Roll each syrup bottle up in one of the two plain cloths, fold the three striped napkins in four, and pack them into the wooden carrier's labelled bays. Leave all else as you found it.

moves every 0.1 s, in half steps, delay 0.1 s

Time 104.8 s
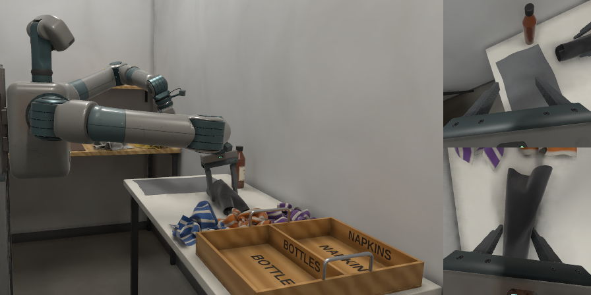C509 R511610632516599505406517471072e493540544 L466572697539591516515511402100e385500750

hold
R498500499500500500490
R498502499500500500490
R498502499501500498460
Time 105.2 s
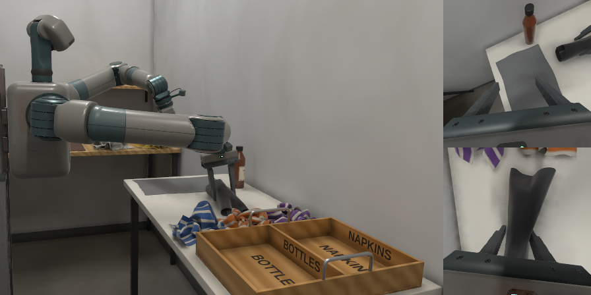C509 R511610632516599505406517471062e493540544 L466572697539591516515511402100e385500750

R498502499500500500460
R498502499500500500490
R498502499500500500490
R498502499500500500490
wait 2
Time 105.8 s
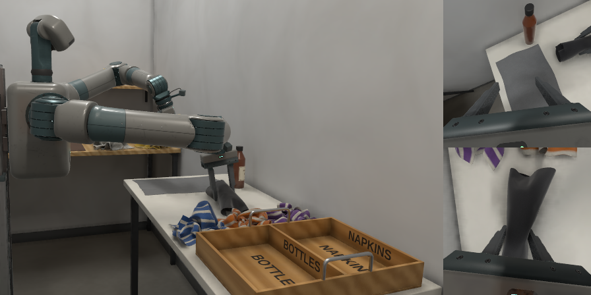C509 R511610632517599505406517471056e493540544 L466572697539591516515511402100e385500750

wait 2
R498490499
R498480499
R500468500
R503460503502502499500
R505462503
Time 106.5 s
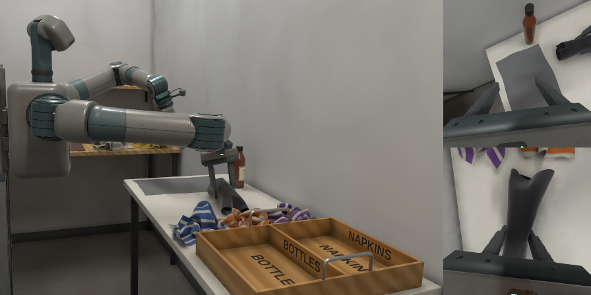C509 R511606632516599505406517472056e493538544 L467572697539591516515511402100e385500750

R511472505501500498500
R524484512
R540490521501496496500
R558492532502496494500
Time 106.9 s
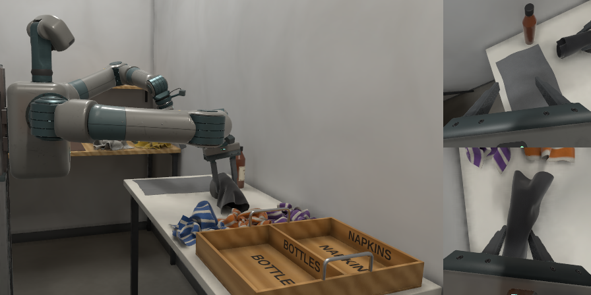C509 R515603634517598505406518471056e493536546 L467572697539591516515511402100e385500750

R571494537502494494500
R580494542502494494500
R583494545502492492500
R582494542502492492500
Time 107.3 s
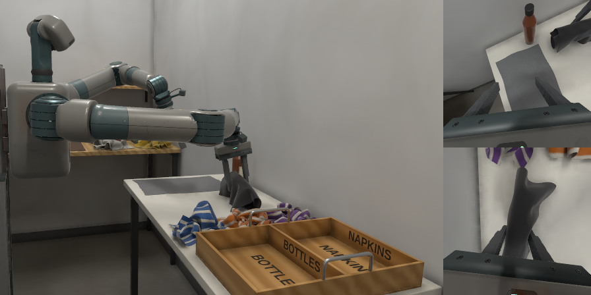C509 R528603641519598507407520468056e493536555 L467572697539591516515511402100e385500750

R579494539502494492500
R567494534502494492500
R553496526
R531496514
